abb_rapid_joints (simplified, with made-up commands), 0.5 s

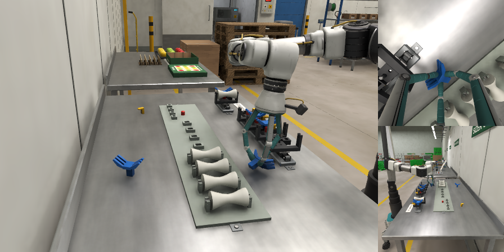R joints 83 47 -76 105 -103 94 -118, 532 -150 33, 13 -1 -99, 99 -9 13, 17, tips 0 -14 198, 13 7 199, -14 7 198. Torso joints 291. Base. Camera 1128 384 438, -52 -77 -37, -84 55 2
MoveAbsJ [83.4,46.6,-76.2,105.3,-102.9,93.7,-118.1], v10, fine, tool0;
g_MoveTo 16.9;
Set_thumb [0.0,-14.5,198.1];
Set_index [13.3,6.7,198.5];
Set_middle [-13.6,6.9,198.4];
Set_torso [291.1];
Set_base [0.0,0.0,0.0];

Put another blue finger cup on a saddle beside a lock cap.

MoveAbsJ [85.9,46.6,-76.4,105.3,-100.9,94.8,-118.0], v40, fine, tool0;
g_MoveTo 2.0;
Set_thumb [0.0,-9.2,196.5];
Set_index [4.3,3.7,195.5];
Set_middle [-4.7,2.2,195.6];
Set_base [0.1,-0.1,0.0];
